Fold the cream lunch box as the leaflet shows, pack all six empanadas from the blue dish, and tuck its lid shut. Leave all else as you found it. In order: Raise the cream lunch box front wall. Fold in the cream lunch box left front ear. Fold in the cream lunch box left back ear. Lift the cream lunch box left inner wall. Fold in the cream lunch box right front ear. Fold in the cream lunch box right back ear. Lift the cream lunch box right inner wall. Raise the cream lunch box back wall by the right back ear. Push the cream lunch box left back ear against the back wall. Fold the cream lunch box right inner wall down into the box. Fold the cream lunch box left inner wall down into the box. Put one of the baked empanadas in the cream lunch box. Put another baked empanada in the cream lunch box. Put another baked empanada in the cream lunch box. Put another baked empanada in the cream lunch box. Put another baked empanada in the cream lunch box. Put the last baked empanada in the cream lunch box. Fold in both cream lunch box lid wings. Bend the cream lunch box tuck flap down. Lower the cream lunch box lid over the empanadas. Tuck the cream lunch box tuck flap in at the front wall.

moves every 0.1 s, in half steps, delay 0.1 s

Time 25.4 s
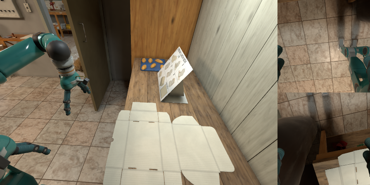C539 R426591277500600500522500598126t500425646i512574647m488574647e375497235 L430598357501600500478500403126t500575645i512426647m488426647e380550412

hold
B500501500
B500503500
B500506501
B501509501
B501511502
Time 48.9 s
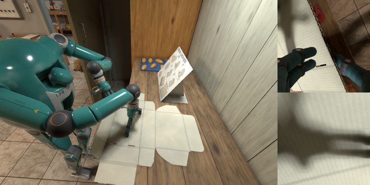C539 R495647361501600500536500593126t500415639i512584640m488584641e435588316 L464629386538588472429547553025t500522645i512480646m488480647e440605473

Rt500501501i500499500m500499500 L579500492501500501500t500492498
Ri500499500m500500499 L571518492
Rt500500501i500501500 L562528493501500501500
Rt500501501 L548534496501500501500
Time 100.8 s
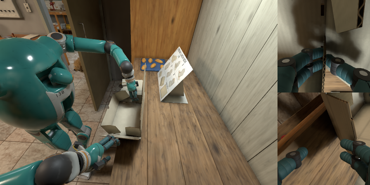C539 R475623315534572560537431562053t500465646i512534647m488535647e383589259 L498637406524597496513501599000t500508645i512494646m488494646e449578476

R515498566506472497500 Li500517491
R516500565506472497500
R516510562506468497500
R517518555503466497500
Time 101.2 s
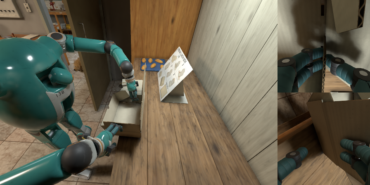C539 R478625329520569570520427566052t500465646i512534646m488535647e394595266 L498637406524597496513501599000t500508645i512494646m488494646e449578476

R516520548497468500500
R514518538489470503500 L499510504
R511510529469480504500
R505502524451492506500i500502501 Lm500516493
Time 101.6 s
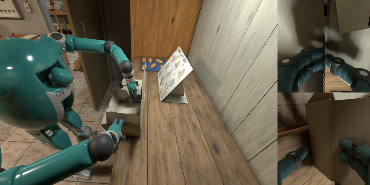C539 R480627336506579561508439579051t500465646i512533646m488533646e407594274 L498637407524597497512500599000t500508645i512493646m488495646e449578476

R502502524439498506500
R501502523439500506500i500503501m500503501e559446534
R502504516461502504500m500504501e539464526 Li500519490m500514494
Ri500505501m500505501
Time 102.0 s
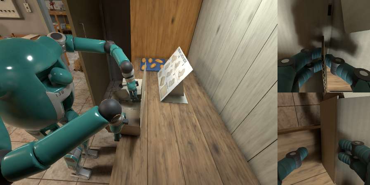C539 R480626338503595532509467594049t500465646i512531646m488531646e417583279 L498637407524597497512500599000t500508645i512493646m488495646e449577476

Rm500507502
Ri500507502
Rm500508502
Ri500507502
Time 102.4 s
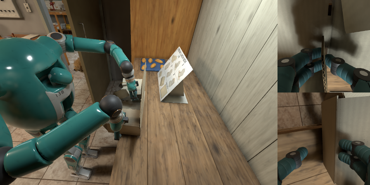C539 R480626338503595532509468594050t500465646i512532646m488532646e417583280 L498637407524597497512500599000t500508645i512493646m488496646e449578476

Rm500508502
Ri500508502m500509502
hold
Ri500508501m500509502
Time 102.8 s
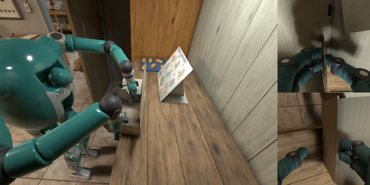C539 R480626338503595532509468594051t500465646i512533647m488532646e417583280 L498637407524597497512500599000t500508645i512493646m488496646e449578476

Ri500508501m500510501
hold
Ri500508501
Ri500508501m500510502
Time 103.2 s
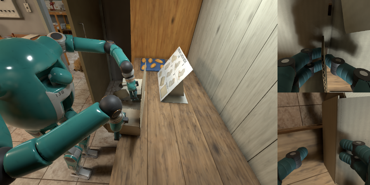C539 R480626338503595532509468594052t500465646i512534646m488533646e417583279 L498637407524597497512500599000t500508645i512493646m488496646e449578476

Ri500508501
Rm500511502
Ri500508501
hold
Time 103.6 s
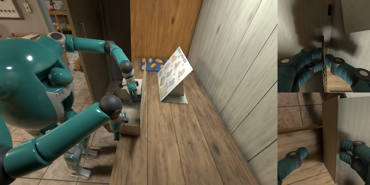C539 R480626338503595532509468594052t500465646i512534646m488534646e417583279 L498637407525597497512500599000t500508645i512493646m488496646e449578476

Ri500508501
R500508508
R498502511m500511501 Lm500513495
R495496514499502501500i500508501m500511501
R496494516m500511501
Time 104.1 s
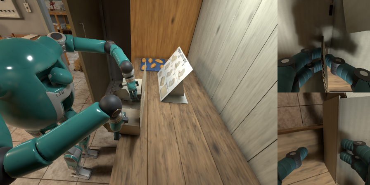C539 R480625339503595531510469595053t500465646i512536647m488535647e417582280 L498637407524597497512500599000t500508645i512493646m488496646e449577476

R499498516
R500504517
R503508517497502500500i500504501m500509501
R503510517 Lt500478488i500520489m500510495
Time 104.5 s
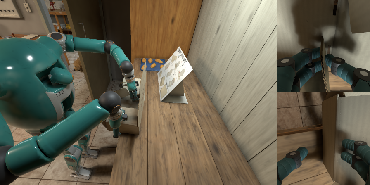C539 R479625341503595530510469595055t500465646i512537647m488536647e419582281 L498637407525597497512500599000t500509645i512492646m488497646e449577476

R502512516497502500500i500503500m500509501
hold
Rm500509501
R502508507i500503500
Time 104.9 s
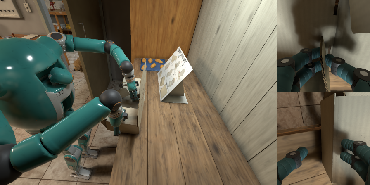C539 R479625342503596529511471595053t500465646i512536647m488535647e419582281 L498637407525597497512500599000t500509645i512492646m488497646e449577476

hold
R500506503m500510500 Lt500473483i500525486m500515493
R496502499501504501500i500502500 L497512497t500471482i500526485m500516492
R493496499503504500500 L497514497
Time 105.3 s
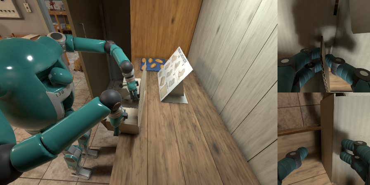C539 R479625342503596529511471595054t500465646i512537647m488536647e419582281 L498637407524597497512500599000t500508645i512492646m488497646e449577476

R496490504i500500501
R502488510501502501500i500498500m500505501 L497516497
R503486517i500497500m500503501
R503490520499502501500m500502501
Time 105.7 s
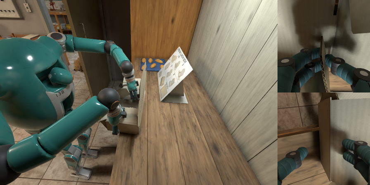C539 R479622344504595531513469594056t500465646i512536647m488540647e419582281 L498637407525597497512500599000t500508645i512492646m488497646e449578476

R503498520497500500500m500501501
R503506520494500500500m500501501
R503512517493500502500m500501500
R503516514493500502500
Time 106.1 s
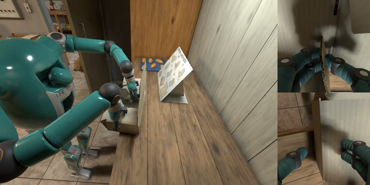C539 R479622348504596527513473595053t500465646i512535647m488534647e422581284 L498637407525597497512500599000t500508645i512492646m488497646e449578476

R503518514490500502500
R503516508490500502500
R502512504i500501500
Rm500506501
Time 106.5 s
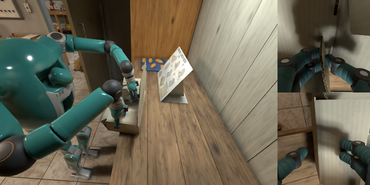C539 R479624350503597522513478597051t500465646i512533646m488533646e424581287 L498637407525597497512500599000t500508645i512492646m488497646e449578476

Ri500502500
hold
R501510501 Lt500483491i500516492m500509496
R501512501m500507501 Lt500498500i500502500m500501500
Ri500502501 L497510500t500501500i500499500m500499500
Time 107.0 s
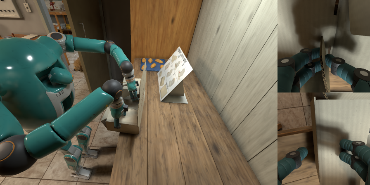C539 R479624349503597522513477596052t500465646i512534646m488534646e424581287 L498637407524597497512500599000t500510645i512491646m488496646e449578476

R501512501i500502501 L496502504t500502500i500497500m500497500
Ri500502501 L495488511t500503499i500497499m500496499
L493476513t500506500i500493500m500489500
R500508500m500505501 L489472514500500497500t500514500i500488500m500483500
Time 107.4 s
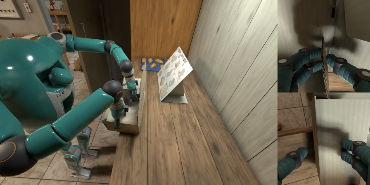C539 R480625350503597522513477597054t500465646i512535647m488537647e424581287 L497635409524597497513500599007t500514645i512488646m488491646e449576478

Rm500503501 L481472518500502492500m500486501
L474474522498502487500t500506500
Rm500501501 L467480521498502484500
L459488517497502486500
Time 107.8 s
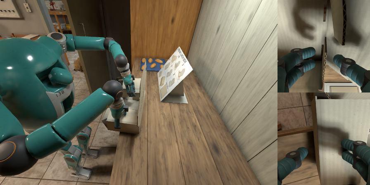C539 R480625350503597522513477597055t500465646i512536647m488537647e424581287 L490628414534594495514500599029t500524645i512478646m488478647e446573487

Ri500499500m500500501 L454496511498502490500m500499500
L451504509500502492500
Rm500499500 L446508507500502492500
L452510507498502493500
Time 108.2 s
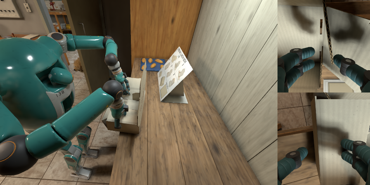C539 R480625350503597522513477596054t500465646i512535647m488537647e424581287 L480629415540591494515500599030t500524645i512478646m488477647e442574493

L475506504
Rm500498500
hold
Rm500498500
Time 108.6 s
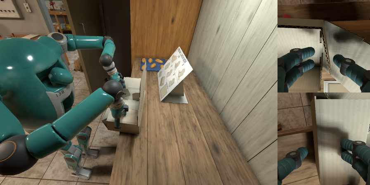C539 R480625350503597523513477596054t500465646i512535647m488537647e424581287 L477629416542591493516501599030t500524645i512478646m488477647e441575495

Rm500497500
hold
Ri500500499
Rm500496500
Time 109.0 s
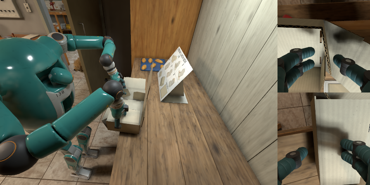C539 R480625350503597523513477596054t500465646i512534646m488536647e424581287 L477629416541591493516501599030t500524645i512478646m488477647e441575495

hold
Rm500496499 Lt500495500i500504500m500505500
Ri500500501
Rm500495500 Lm500505500
Rm500496500 Lt500496500i500504500m500505500
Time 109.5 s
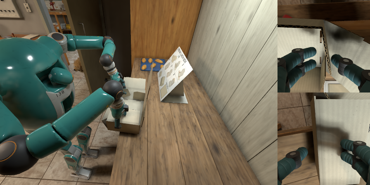C539 R480625350503597522513477597053t500465646i512535646m488534646e424581287 L477629416541591493516501599021t500520645i512481646m488482647e441575495

Lt500496500i500504501m500505500
Lt500496500m500505500
Ri500499500 Lt500495500i500504500m500505500
Rm500499500 Lt500495500i500506500m500505500
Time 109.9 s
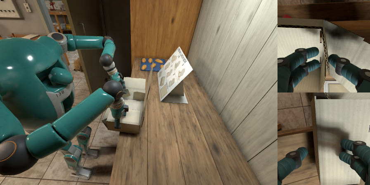C539 R480625350503597522513477596052t500465646i512535647m488533646e424581287 L477629416541591493516501599010t500514645i512486647m488488647e441575495

Lt500495500m500505500
Rm500500501 Lt500495500i500505500m500506500
Lt500495500i500506500m500506500
Rm500501500 Lt500495500i500506500
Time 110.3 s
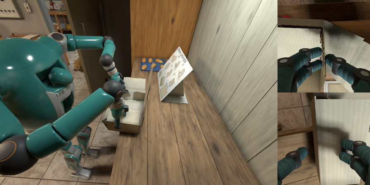C539 R480625350503597522513477597052t500465646i512535647m488533646e424581287 L477629416541591493516501599000t500510646i512491647m488493647e441575495

Rm500501500 Lt500496498i500504498m500504498
Lt500487493i500510495m500511495
Rm500501501 Lt500478487i500517491m500517491
Rm500502501 Lt500476485i500519490m500519489
Lt500476486i500519490m500519490
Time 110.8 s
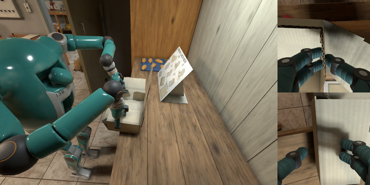C539 R480625350503597522513477597052t500465646i512535647m488533646e424581287 L477630416541591493516501599000t500508645i512493646m488495646e441575495

hold
Rm500503501 L501500501
L504500504501500499500
L507502504501500501500
L507506501502500504500
L513510495502500507500
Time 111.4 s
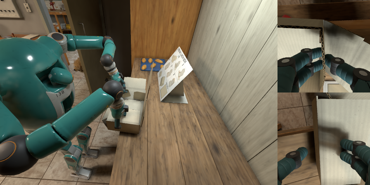C539 R480625350503597522513478597053t500465646i512534647m488535647e424581287 L478630416540591493516500599000t500508645i512493646m488495646e441575494

Rm500502500 L521514492502500513500
L522518491502500516500
L521518492503500517500
L520520494503500517500i500517492m500520489
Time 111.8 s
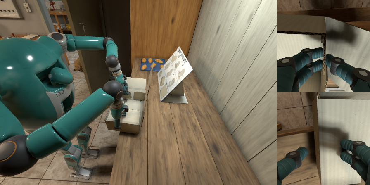C539 R480625350503597522513478597053t500465646i512534647m488535647e424581287 L482633415530595495516500599000t500508645i512494645m488494647e444575490

L517520494503500514500
R497510503497500500500 L511516497502500510500
R493524510493502502500
R493532516486502503500m500501501 Li500515493m500522488
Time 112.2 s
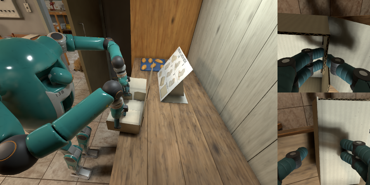C539 R478628351503598519514481597053t500465646i512533646m488536647e424582288 L484634414522597496516500599000t500508645i512494645m488494647e445575487

R499534521479500505500
R505526521480500503500i500502501m500499500
R505514510
Li500517492m500520489
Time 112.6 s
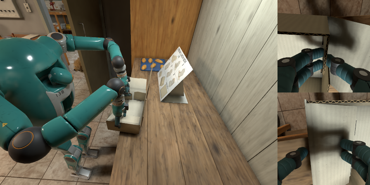C539 R478631355501600509514491599053t500465646i512535647m488536647e429582295 L484634414522597496516500599000t500508645i512494645m488494647e445576487

Rm500499500
hold
hold
R503514500496502496500t500505500i500495500m500494500
R503524503493502493500
